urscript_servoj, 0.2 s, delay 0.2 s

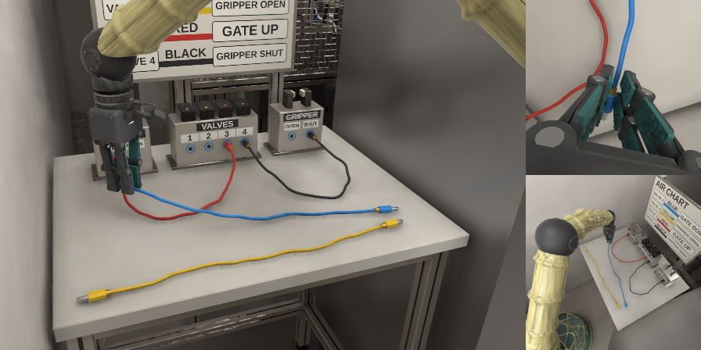R joints 132 0 1 79 -1 -54 -6, 885 -208 90, 0 0 -100, -13 99 0, 12. Torso joints 557. Base. Camera 312 387 511, 39 -80 -45, -89 -45 3
servoj([2.3117, -0.0032, 0.0226, 1.3806, -0.0141, -0.9339, -0.1072])
rq_move(227)
set_torso([0.557])
set_base([0.000, 0.000, 0.0000])

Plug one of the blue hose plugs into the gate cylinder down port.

servoj([2.2818, -0.0039, -0.0907, 1.3145, 0.0942, -0.9747, 0.1749])
rq_move(255)
set_base([0.000, 0.000, 0.0005])
